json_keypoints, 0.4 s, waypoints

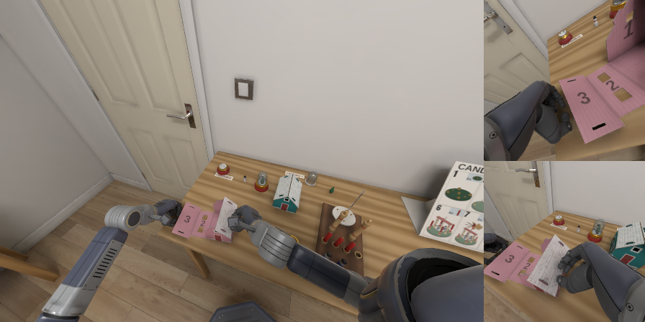R 388 -32 888, 18 53 -83, 94 -34 0, 11, tips 15 34 124, 24 60 125, 6 60 126, -10 41 66, -21 39 59. L 492 198 804, -4 -13 -99, -93 35 0, 3, tips 17 -34 106, 18 -60 107, 6 -43 74, -10 -40 66, -22 -39 60. Base. Camera 115 -13 1437, 73 -12 -67, -17 -99 0
{"right": {"points": [366.3, -94.7, 987.7, 373.9, -26.5, 888.1, 402.9, -36.8, 887.9], "thumb": [14.8, 34.0, 124.5], "index": [23.7, 59.7, 125.2], "middle": [5.8, 59.8, 125.7], "ring": [-9.9, 40.5, 65.9], "little": [-21.3, 38.8, 59.2]}, "left": {"points": [497.6, 213.4, 922.5, 481.7, 201.8, 803.6, 502.8, 193.8, 803.7], "thumb": [17.3, -33.8, 106.2], "index": [18.4, -59.5, 107.4], "middle": [6.3, -43.3, 74.1], "ring": [-9.9, -40.0, 66.2], "little": [-21.6, -38.8, 59.6]}, "base": [0.0, 0.0, 0.000]}

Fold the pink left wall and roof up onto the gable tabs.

{"right": {"points": [365.4, -94.1, 987.1, 373.1, -25.7, 887.5, 403.0, -36.3, 887.6], "thumb": [15.1, 34.4, 124.6], "index": [23.5, 59.9, 125.2], "middle": [5.8, 59.7, 125.6], "ring": [-10.0, 40.6, 65.9], "little": [-21.1, 38.8, 59.0]}, "left": {"points": [497.4, 211.3, 920.5, 481.0, 199.8, 801.7, 502.8, 191.9, 801.7], "thumb": [17.2, -33.0, 106.5], "index": [18.0, -59.7, 107.6], "middle": [6.2, -43.4, 73.9], "ring": [-9.6, -40.2, 66.1], "little": [-21.0, -38.9, 58.9]}, "base": [0.0, 0.2, 0.000]}
